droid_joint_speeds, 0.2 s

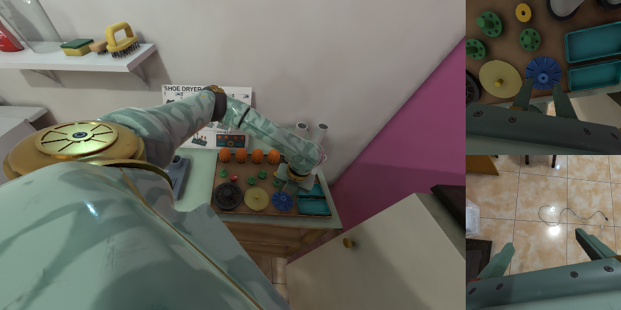R joints -21 -4 50 31 120 21 116, -203 -389 499, -41 -35 -84, -84 49 21, 110. L joints 80 34 -100 99 99 -87 116, 445 150 855, -1 0 -100, 38 -92 0, 36. Torso joints 357. Base. Head 50 49. Camera 110 60 1391, 43 50 -75, 76 -65 0

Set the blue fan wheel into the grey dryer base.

[0.00, 0.00, 0.00, 0.00, 0.00, 0.00, 0.00, 0.00, -0.04, -0.02, 0.00, -0.05, -0.05, 0.04, -0.02, 0.68, 0.000, 0.000, 0.000, 0.00, 0.00, 0.00]
